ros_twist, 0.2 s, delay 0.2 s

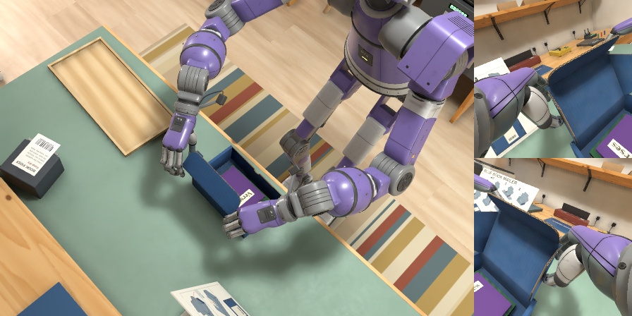R 599 -95 895, 14 37 -92, 92 29 26, 41, tips 14 19 124, 21 74 126, 4 74 125, -13 75 122. L 599 109 897, 15 -36 -92, -93 28 -26, 41, tips 14 -19 124, 21 -74 126, 4 -75 125, -13 -75 121. Base. Camera 1036 451 2167, -38 -33 -87, -74 67 7

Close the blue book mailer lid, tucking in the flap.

right_twist: {linear: {x: -0.090, y: 0.004, z: 0.006}, angular: {x: 0.20, y: -0.58, z: 0.02}}
right_gripper: {position: 0.040}
right_thumb: {thumb_x: 0.000, thumb_y: 0.000, thumb_z: 0.000}
right_index: {index_x: 0.000, index_y: 0.000, index_z: 0.000}
right_middle: {middle_x: 0.000, middle_y: 0.000, middle_z: 0.000}
right_ring: {ring_x: 0.000, ring_y: 0.000, ring_z: 0.000}
left_twist: {linear: {x: -0.091, y: -0.003, z: 0.008}, angular: {x: -0.18, y: -0.56, z: 0.00}}
left_gripper: {position: 0.040}
left_thumb: {thumb_x: 0.000, thumb_y: 0.000, thumb_z: 0.000}
left_index: {index_x: 0.000, index_y: 0.000, index_z: 0.000}
left_middle: {middle_x: 0.000, middle_y: 0.000, middle_z: 0.000}
left_ring: {ring_x: 0.000, ring_y: 0.000, ring_z: 0.000}
cmd_vel: {linear: {x: 0.000, y: 0.000}, angular: {z: 0.00}}
